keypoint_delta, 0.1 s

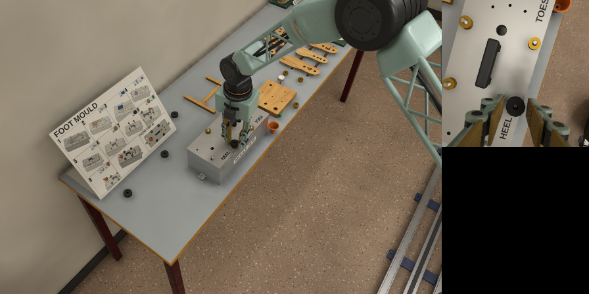R 55 1037 848, 0 100 0, 89 0 -46, 39. Base. Camera 1187, 0 79 62, 100 -1 0

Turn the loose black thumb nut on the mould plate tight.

R500500500494500479507499521 B500500500
